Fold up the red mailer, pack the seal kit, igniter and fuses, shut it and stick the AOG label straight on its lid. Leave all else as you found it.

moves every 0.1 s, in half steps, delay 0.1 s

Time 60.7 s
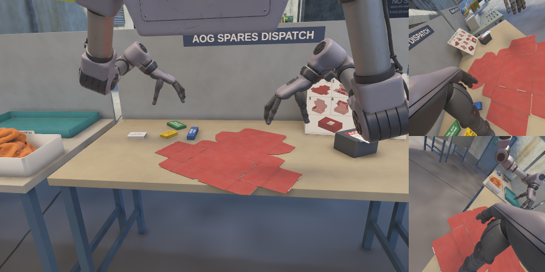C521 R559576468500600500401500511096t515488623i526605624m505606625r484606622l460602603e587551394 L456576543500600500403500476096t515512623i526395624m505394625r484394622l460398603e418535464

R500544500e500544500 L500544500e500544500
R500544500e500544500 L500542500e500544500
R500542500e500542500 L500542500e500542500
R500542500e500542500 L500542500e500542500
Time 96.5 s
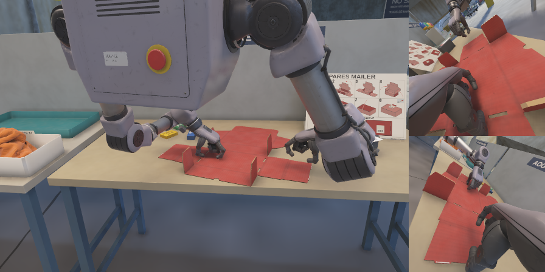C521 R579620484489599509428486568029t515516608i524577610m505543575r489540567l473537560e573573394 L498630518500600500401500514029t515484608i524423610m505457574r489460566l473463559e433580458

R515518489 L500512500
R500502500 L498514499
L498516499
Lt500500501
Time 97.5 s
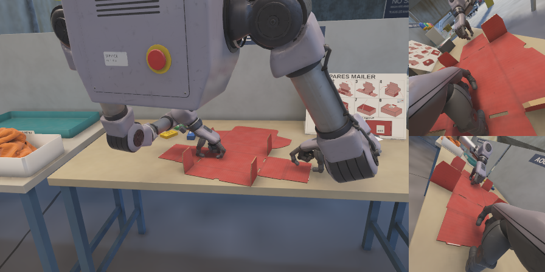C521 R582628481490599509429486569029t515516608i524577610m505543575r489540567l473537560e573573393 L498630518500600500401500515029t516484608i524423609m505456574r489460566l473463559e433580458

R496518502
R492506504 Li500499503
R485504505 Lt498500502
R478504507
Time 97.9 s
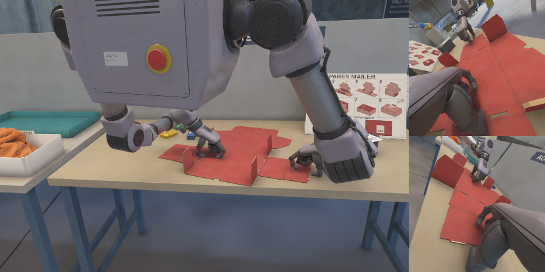C521 R581630482490599509429486569029t515516608i524577610m505543575r489540567l473537560e571574394 L498630518500600500401500515029t516484608i524424609m505456574r489460566l473463559e433580458

R479504506 Li500498503
R480504504 L497518497i500497503
R482502506t502502500
R483500504t502503500 Li500495502
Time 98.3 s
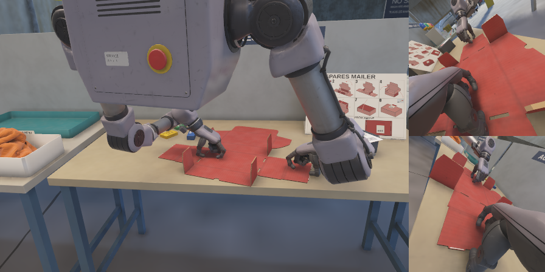C521 R579630483491599509429487569032t513513609i524577610m505543575r489540567l473537560e570575394 L498630518500600500401500515029t516485608i523426609m505456574r489460566l473463559e433580458

R486498504t503505499
R487494502 Li500494503
R487488502t504507498 Lt498498502i500493503
R489486501t504507497
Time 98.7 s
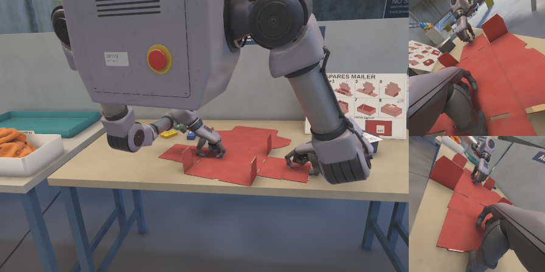C521 R578629483491599509428487569033t513512610i524577610m505543575r489540567l473537560e570575394 L498630518500600500401500515029t515485608i523425609m505456574r489460566l473463559e433580458

R489484504t505508497 Li501492503
R489480504t505508496
R486476504t505509496 Lt499498502
R485474503 Li501492503
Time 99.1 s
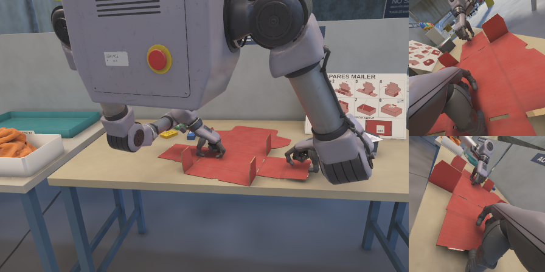C521 R578625483491599509428487569031t515514610i524577610m505543575r489540567l473537560e571574393 L498630519500600500401500514029t514485608i524425609m505456574r489460566l473463559e433580458

R480470504t504507496 Lt500498502i501492503
R479466506 Li501491503
R475458508
R474454509 Lt501497501
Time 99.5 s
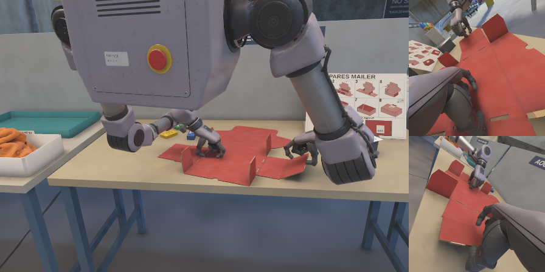C521 R576618484491599509428487569026t517520606i524577610m505543575r489540567l473537560e572574392 L498630519500600500401500515029t514484608i524424609m505456574r489460566l473463559e433580458

R470444511t501501500
R463440513t500499500
R455436516t500498501 Lt501499502
R446436520t500498501
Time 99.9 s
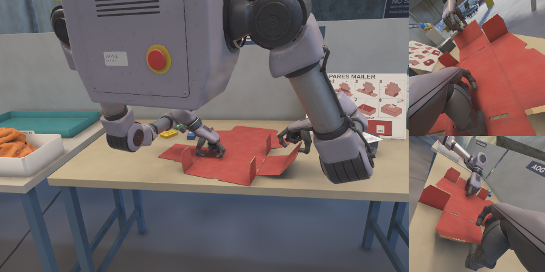C521 R570608487490599509429486569025t518520606i524577610m505543575r489540567l473537560e572574394 L498630519500600500401500515029t515484608i524423609m505456574r489460566l473463559e433580458

R437440525t500498501
R426444532t499498501
R418460535 Lt502499502i501493504
R414474537t499499501
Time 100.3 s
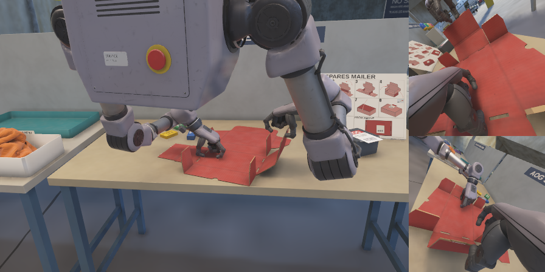C521 R557595492490599509429486569028t517517608i524577610m505543575r489540567l473537560e566576401 L498630519500600500401500515029t515484608i524423609m505456574r489460566l473463559e433580458

R419488534
R429496529t500499500
R448504521 Lt502500502
R464502514502500501500
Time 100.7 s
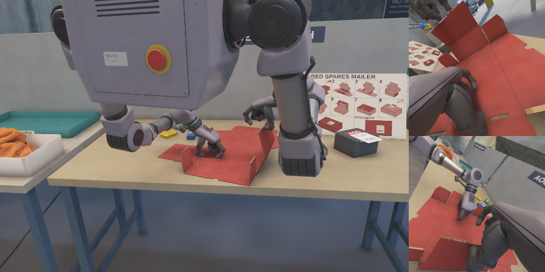C521 R540592500490599509429486569029t516516608i524577610m505543575r489540567l473537560e551579410 L498630519501600500401501515029t515484609i524423610m505456574r489460566l473463559e433580458

R487478502508500506500
R511450491514498514500 Lt502500501
R534444482517496517500t499500500
R541458480514494514500 L500514494
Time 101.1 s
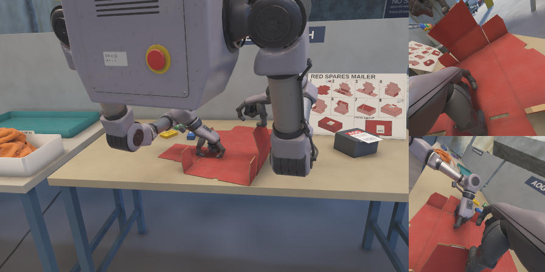C521 R537585501484597516429477567030t516516608i524577610m505543575r489540567l473537560e552579410 L498630519501600500401501515029t515484609i524423610m505456574r489460566l473463559e433580458

R520500488500492500500 L490492497i500493503
R492544501485492484500 L476470503500500500500
R472570511478494476500 L452466517500498497500t500501500i500498501
R476578513478496473500 L436478529500496494500t499501499i500505498
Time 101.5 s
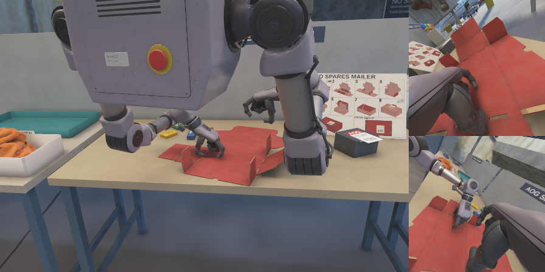C521 R539588499486598512425482564030t515516608i524577610m505543575r489540567l473537560e550579412 L495626519501600500401501515032t517484610i524416613m505456574r489460566l473463559e429580459

R486584507481496479500 L433492530499496492500i500506497
R496590502487496484500 L434496528499496492500t499500499i500505497
R497598500494498492500t501500500 L433498530500494494500
R499604502 L432498531500496494500
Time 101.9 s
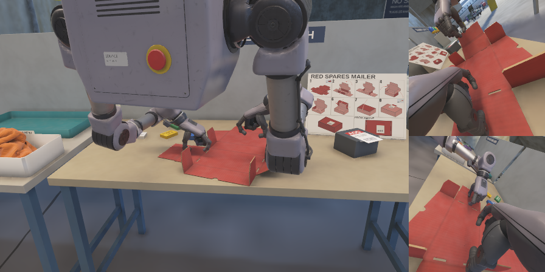C521 R537603501499600501422498563030t515516608i524577610m505543575r489540567l473537560e544579414 L483624524506600500401506512030t516484609i524422610m505456574r489460566l473463559e419578462

R500602500 L433500530500496494500
R501600498 L433500532500496494500
R501570498 L434500531500496494500
R500538500 L434500531500498494500
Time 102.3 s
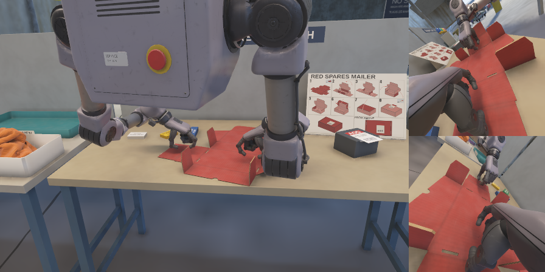C521 R537627500500600499422500563030t516516608i524577610m505543575r489540567l473537560e542581411 L467624532511599499401511509029t516484608i524423609m505456574r489460566l473463559e407574466

R502516501 L434500531500498494500
R500512500 L440500530500498497500
R500510500 L460502519
R501512498t499501500 L486502507500498500500
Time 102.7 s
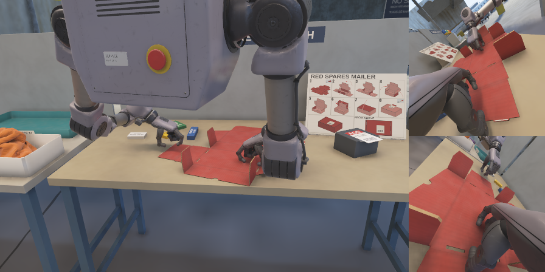C521 R537630501500600500422500563029t516515608i524576609m505543575r489540567l473537560e542581411 L454624538514599499401514507029t516484608i524423609m505457574r489460566l473463559e401570470

R501514498
R501516498i500501501 L501500498
R500516497t499500501i500501501
hold
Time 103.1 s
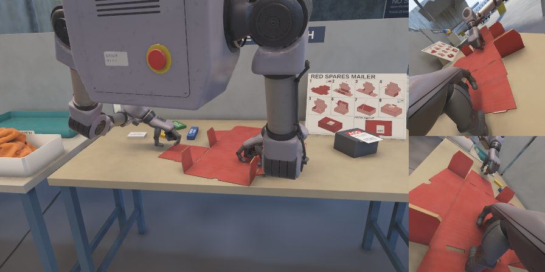C521 R537630501500600500422500563029t516516608i524577609m505543575r489540567l473537560e542581411 L453624538514599499401514506029t516484608i524423609m505456574r489460566l473463559e401570469

hold
Rt498500501i500501502 L497514503500502500500
L495528506
L496532505
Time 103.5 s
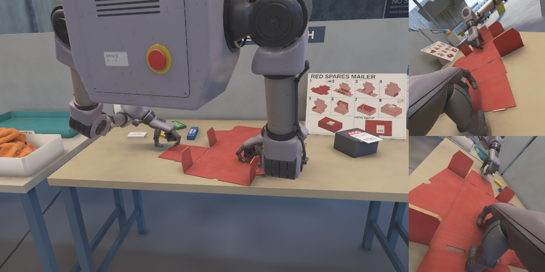C521 R537630501500600500422500563029t516516608i524577609m505543575r489540567l473537560e542581411 L453626539514599499401514507029t516484608i524423609m505456574r489460566l473463559e401570470

L499528502
L504518498
Rt498500502i500502503 L510506495
L516504490
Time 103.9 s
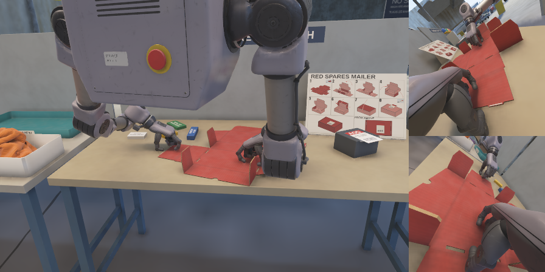C521 R537630501500600500422500563029t516516608i524576609m505543575r489540567l473537560e542581411 L454630539514599499401514507029t516484608i524423609m505456574r489460566l473463559e404571471

Rt497500502 L519504487
L518504489
L516504490
Ri500504503
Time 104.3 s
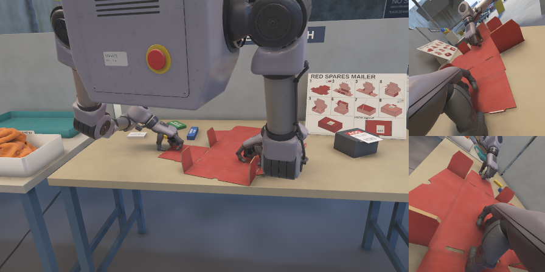C521 R537630501500600500422500563029t516515608i523575609m505543575r489540567l473537560e542581411 L456630538513599500401513507031t514486608i524423609m505456574r489460566l473463559e405572470

L512502492498500499500t501497500
Ri500505503 L511498491t502496500
Rt497502502 L511492491
Ri500506503 L509490492t503494498
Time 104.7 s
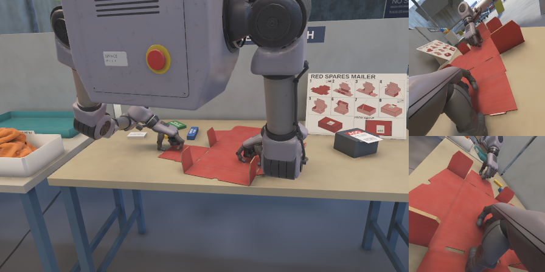C521 R537630501500600500422500563029t515515608i523575609m505543575r489540567l473537560e542581411 L457629537513599499401513508033t513488610i524423609m505456574r489460566l473463559e405572469

R501518496 L510486495
Ri501507503 L510484495t504493497
Rt498502502 L511480493t504492496
Ri501508503 L512476492t504492496
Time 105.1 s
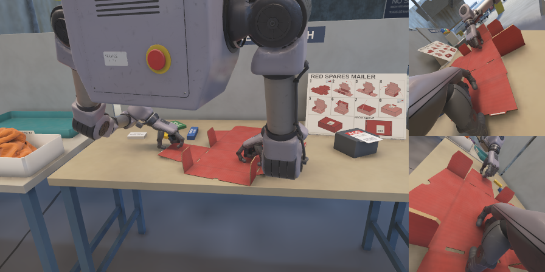C521 R537630501500600500422500563029t515515608i523575609m505543575r489540567l473537560e542581411 L457626538513599500401513508032t514487610i524423609m505456574r489460566l473463559e404572469

L515474492t504492496
Ri501509503 L519470490
L520466488t504494497
L524462487
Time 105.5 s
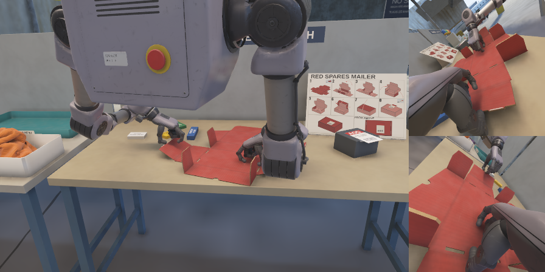C521 R537630501500600500422500563029t515515608i523575609m505543575r489540567l473537560e542581411 L458620537513599500401513508028t516483608i524423609m505456574r489460566l473463559e402571469

Ri501509503 L526456485
Rt499502502i501509503 L530446483t502498499
L531440485t498503501
Rt499500502 L540434481t497505502
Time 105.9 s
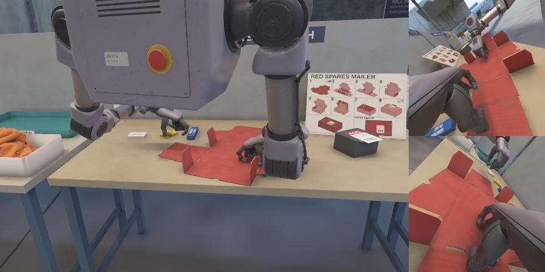C521 R538630501500600500422499563028t515518608i524577609m505543575r489540567l473537560e542581411 L464610534514599499401514507024t518479606i524423609m505456574r489460566l473463559e402572468

Rt499499502 L549438476
L563440469
L574444466
Rt498498502 L582458462
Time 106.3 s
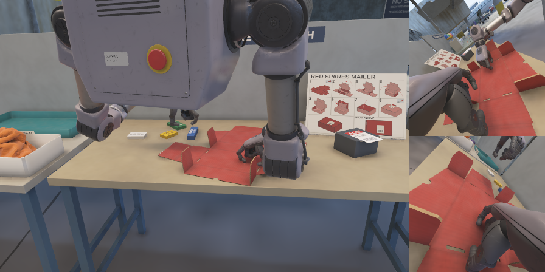C521 R538630501500600500422500563028t515517608i524577609m505543575r489540567l473537560e542581411 L477596528514599499401514507029t516484608i524423609m505456574r489460566l473463559e410574468

L585472462
L578488464
L567496468
Rt498498502 L552504473
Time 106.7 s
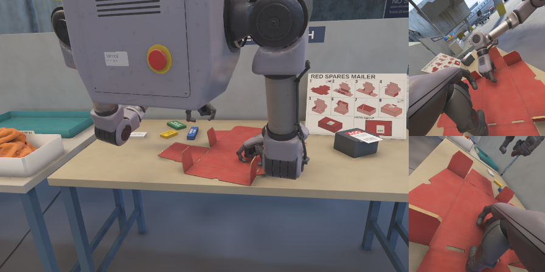C521 R538630501500600500422500563028t515517608i524577609m505543575r489540567l473537560e542581411 L494592520514599499401514507029t516484608i524423609m505456574r489460566l473463559e425577465

Rt498497502 L536500483500500497500
L511476493499500489500
Ri500507504 L486450504498502480500
L466444513498504477500
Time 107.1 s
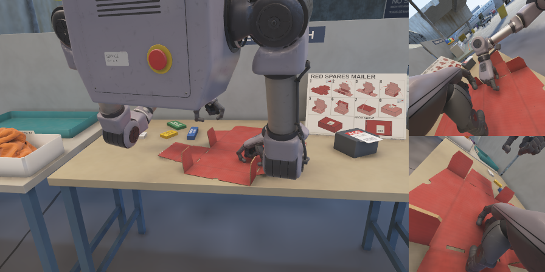C521 R538630501500600500422499563028t515517608i524577609m505543575r489540567l473537560e542581411 L499589518519598499402519507029t516484608i524423609m505456574r489460566l473463559e428578463

R494514498t498497502 L454454511498508480500
R483500499500496500500 L450484479500510497500
R469482500500492500500i501508503 L449512443501512517500
R459468499500492500500t500499500i500503501 L447528421504514527500
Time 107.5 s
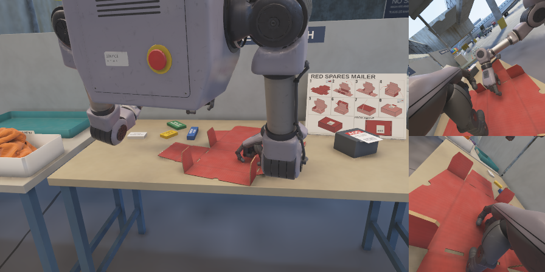C521 R534629501499600500421499561034t514514610i524583613m505543575r489540567l473537560e540581412 L488583515523597497404523514029t516484608i524423609m505456574r489460566l473463559e416577464

R461458503500492500500t501505499i499492497m500500499r500500499l500500499 L448530419504514529500
R459458508502488501500t502510498i499485496m500500497r500500497l500500497 L451528419504512529500
R458464509502484501500t502514497i499484495 L456526426504512527500
R460470513500480500500t501510497i499489496m500500497r500500497l500500497 L471516454503508518500
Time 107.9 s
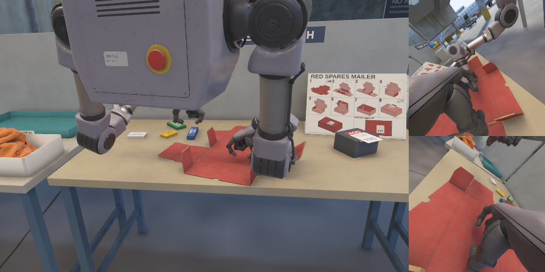C521 R527621502499600501417498555022t515521609i523572610m505543573r489540565l473538558e536581413 L479588500505600499403505522029t516484608i524423609m505456574r489460566l473463559e411579457

R464474517500480500500t500493500i501507501m500500502r500500502l500500502 L487506484
R476480516500486500500
R488490508499492502500
R494498500 L500502497
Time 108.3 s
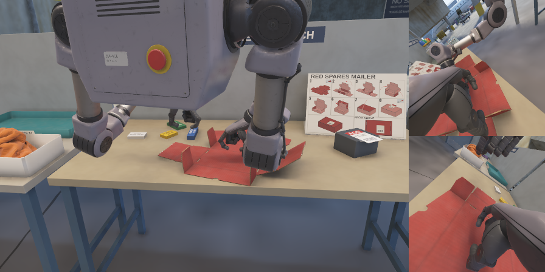C521 R520616505499600501411498545028t515517608i524576610m505543574r489540566l473537559e531578420 L476589496500600500403499525029t516484608i524423609m505456574r489460566l473463559e409580453

L501502498
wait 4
R500502500
hold
hold
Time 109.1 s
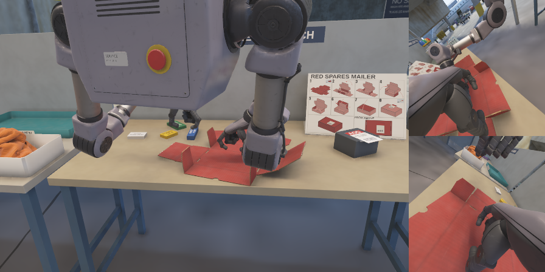C521 R520617505498600501410498544029t515516608i524577610m505543574r489540566l473538559e531578420 L476589496500600500403500525029t516484608i524423609m505456574r489460566l473463559e410580453

hold
R528522495500512497500 L476506535498492496500
R556542490500524497500 L452514569499484492500
R568554487500532497500 L438522589499478492500
R566550488500530497500 L442530587501478490500
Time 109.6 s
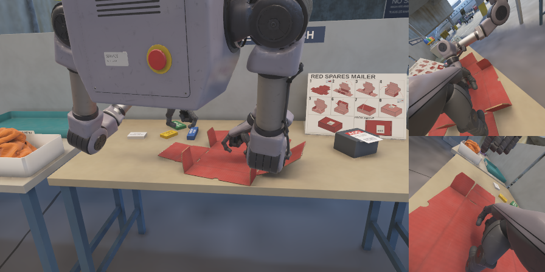C521 R527622504499600500416499554029t515516608i524577610m505543574r489540566l473538560e537580415 L470591505503600499402503518029t516484608i524423609m505456574r489460566l473463559e398575458

R543540492498518499500 L450538584501478490500
R518528497500506500500 L453548583501476490500
R500518503 L458554583501476490500
R497512500 L467562579501480490500
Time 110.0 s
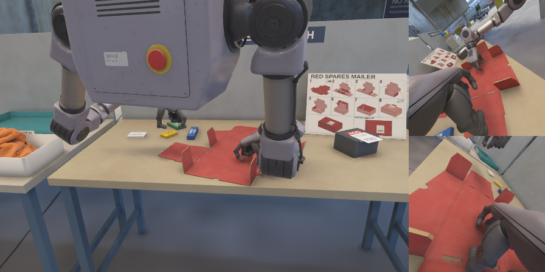C521 R535629502500600500422500563029t515516608i524577610m505543574r489540566l473538560e540580412 L461598520510600499401510504029t516484608i524423609m505456574r489460566l473463559e391571461

R500510500 L476572571501488493500
R501512498 L482584564501494498500
R501514498i500501501 L490588555
R501516498 L495588546
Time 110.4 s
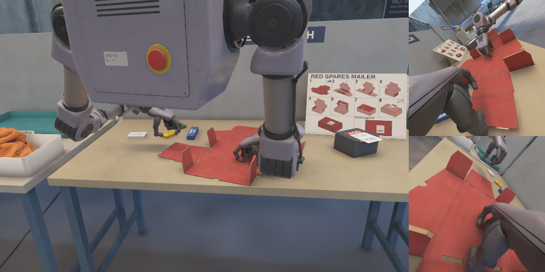C521 R535630502500600500422500563029t516516608i524576609m505543574r489540566l473538560e540580413 L455612535515599500401514494029t516484608i524423609m505456574r489460566l473463559e394570465

R500518497 L499556526
R500518497t499499501i500501502 L501522508
hold
Rt498499501
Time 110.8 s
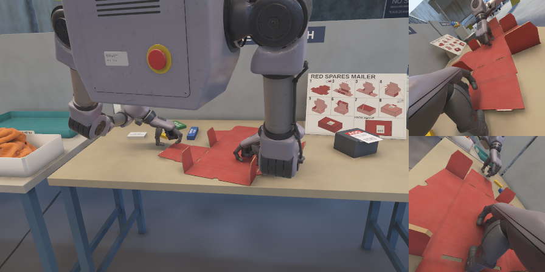C521 R535631503500600500422500563029t517516608i524576608m505543574r489540566l473538560e540580413 L454625542514599501401514494029t516484608i524423609m505456574r489460566l473463559e401571469

Ri500502502
hold
Ri500502503 L498502499
Rt497499502 L496510499
L494522500
Ri500503503 L497528500
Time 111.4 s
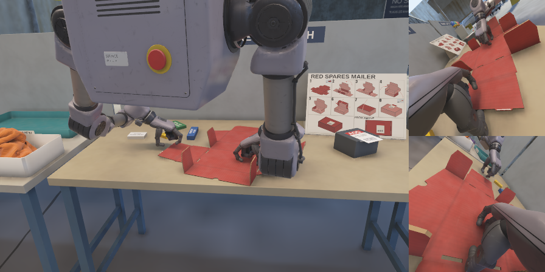C521 R535630503500600500422500563029t516516608i524576609m505543574r489540566l473538560e540580413 L454625542514599501401514494029t516484608i524423609m505456574r489460566l473463559e401571469

L500526500
Ri500504503 L504516498
Rt496499502 L510506495
L518502491
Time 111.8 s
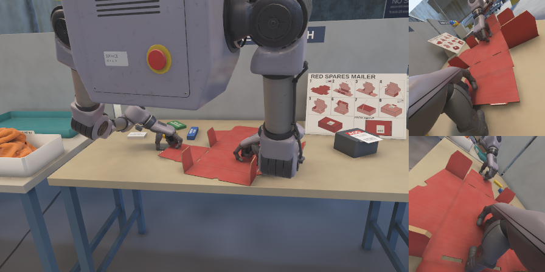C521 R535630503500600500422500563029t516516608i524576609m505543574r489540566l473538560e540580413 L454630542514599501401514494029t516484608i524423609m505456574r489460566l473463559e403571469

L522502487t500500501
Ri500505504 L522502487
L519502490
L515502492
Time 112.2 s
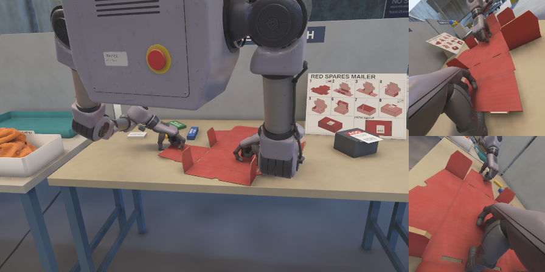C521 R534630503500600500422500563029t516515608i524575609m505543574r489540566l473538560e540580413 L457630540513599501401513494030t514485609i524423609m505456574r489460566l473463559e404572468

Ri500506503 L505500497
L500496497t501500500
Rt497499502i500507503 L500490497
L498486499
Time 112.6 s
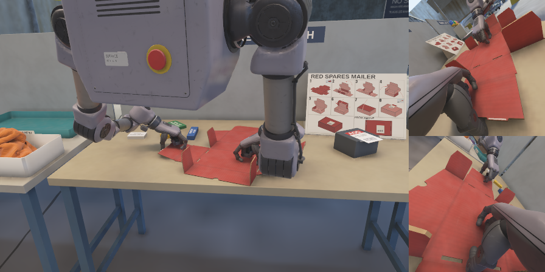C521 R535630503499600500422499563029t515516608i524576609m505543574r489540566l473538560e540580413 L460630539514599501401514494029t515484609i524423609m505456574r489460566l473463559e405573467

L500486500
Rt498498502 L500484500
Ri501507503 L501484498
Ri501507504 L498488499
